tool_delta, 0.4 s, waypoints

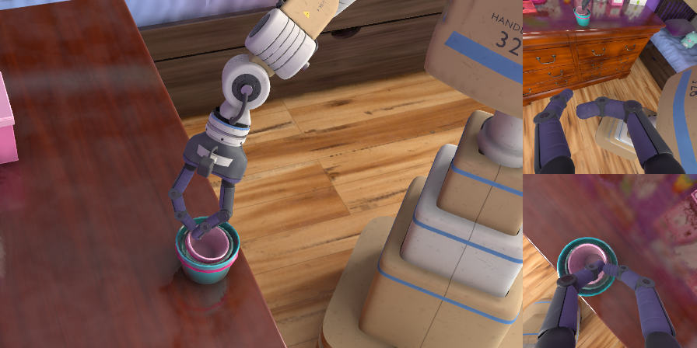R -11 944 767, -27 87 -41, -92 -12 36, 0, tips 0 -15 148, 0 -2 138. L 594 792 874, -79 60 13, -1 -22 97, 20, tips 0 -29 105, 0 -65 147. Camera 1023, 7 73 68, 99 -10 0

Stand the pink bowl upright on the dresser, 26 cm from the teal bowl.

R501500497502501503500t500511496i500492495 L500500500500500500501t500500498i500500500
